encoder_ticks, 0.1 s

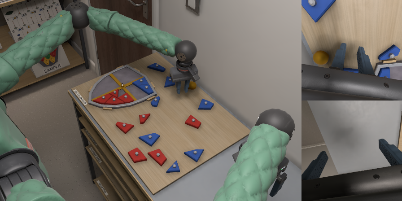R joints -7 114 13 108 114 -87 22, 622 -582 272, 0 0 -100, 0 100 0, 110. L joints 98 22 -98 88 -82 85 -46, 832 -27 75, -1 0 -100, -93 36 1, 25. Torso joints 518. Base. Camera 82 -834 1084, 42 58 -70, 81 -59 -1
1968,3349,2202,3276,3347,1055,2297,110,3159,2298,928,3047,1109,3014,1521,25,518,0,0,2048

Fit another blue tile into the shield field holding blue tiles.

1968,3349,2202,3277,3347,1055,2297,110,3151,2233,934,2962,1106,3014,1525,25,517,0,0,2048
